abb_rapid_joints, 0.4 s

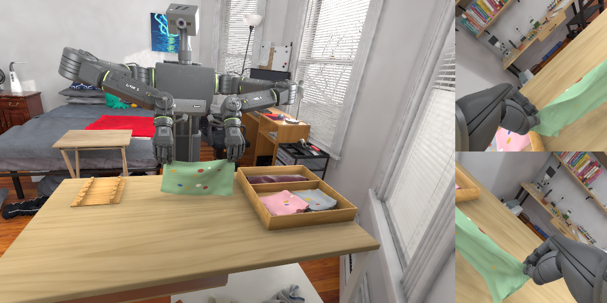R joints 104 36 -116 122 51 -70 98, 488 -89 163, 0 0 -100, 100 0 0, 0, tips 13 36 103, 19 44 106, 3 39 105, -10 38 102, -23 40 92. L joints 92 48 -103 125 47 -74 86, 489 133 164, 0 0 -100, -100 0 0, 0, tips 13 -32 104, 18 -43 106, 3 -43 106, -11 -38 102, -23 -40 92. Torso joints 732. Base. Camera 1226 -97 499, -89 26 -37, 25 96 8
T_ROB_R: MoveAbsJ [104.4,35.8,-116.2,122.2,51.1,-69.6,98.3], vmax, fine, tool0;
T_ROB_R: g_MoveTo 0.0;
T_ROB_R: Set_thumb [13.5,35.6,102.9];
T_ROB_R: Set_index [19.0,44.2,106.2];
T_ROB_R: Set_middle [3.1,39.5,104.7];
T_ROB_R: Set_ring [-10.4,38.1,102.2];
T_ROB_R: Set_little [-23.0,40.0,92.2];
T_ROB_L: MoveAbsJ [92.5,47.7,-103.1,124.8,47.0,-74.2,85.8], vmax, fine, tool0;
T_ROB_L: g_MoveTo 0.0;
T_ROB_L: Set_thumb [13.4,-31.8,103.8];
T_ROB_L: Set_index [18.2,-43.2,105.9];
T_ROB_L: Set_middle [3.2,-42.9,106.1];
T_ROB_L: Set_ring [-10.9,-38.5,102.5];
T_ROB_L: Set_little [-23.3,-40.2,91.9];
Set_torso [731.6];
Set_base [0.0,0.0,0.0];

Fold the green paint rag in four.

T_ROB_R: Set_thumb [18.6,70.3,79.4];
T_ROB_R: Set_index [14.1,17.5,90.9];
T_ROB_R: Set_middle [4.6,29.2,98.6];
T_ROB_R: Set_ring [-10.5,38.2,102.3];
T_ROB_R: Set_little [-23.0,40.3,92.2];
T_ROB_L: MoveAbsJ [92.5,47.8,-103.0,124.8,47.1,-74.2,85.8], vmax, fine, tool0;
T_ROB_L: Set_thumb [19.1,-68.9,79.7];
T_ROB_L: Set_index [14.6,-17.3,90.9];
T_ROB_L: Set_middle [4.3,-29.4,98.2];
T_ROB_L: Set_ring [-10.8,-38.9,102.4];
T_ROB_L: Set_little [-23.1,-40.7,91.9];
Set_base [0.0,-0.2,0.0];
